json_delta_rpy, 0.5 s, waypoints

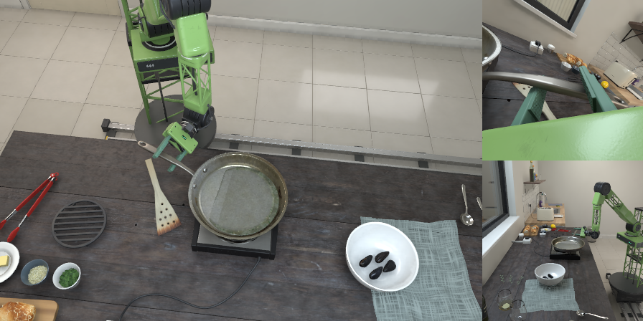R 802 -60 155, 78 -62 0, -46 -58 68, 58. Base. Camera 1562 4 1255, -54 14 -83, 22 98 3

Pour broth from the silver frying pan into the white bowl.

{"arm": {"position": {"x": -0.1, "y": -0.3, "z": 63.6}, "rotation": {"roll": 9.3, "pitch": -7.7, "yaw": -0.5}, "grip": 0.52}, "base": {"forward": -0.5, "left": -0.4, "turn_left": 0.0}}
